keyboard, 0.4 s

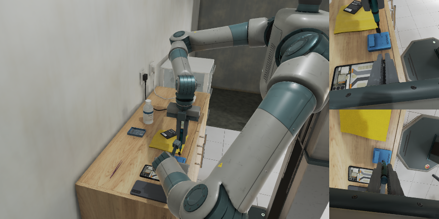R 91 598 841, 0 100 0, 97 0 -26, 14. L 73 701 772, 21 69 69, 96 0 -28, 7. Base. Camera 726, 2 47 88, 100 -3 0

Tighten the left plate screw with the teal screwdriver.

R> x13 L> x3
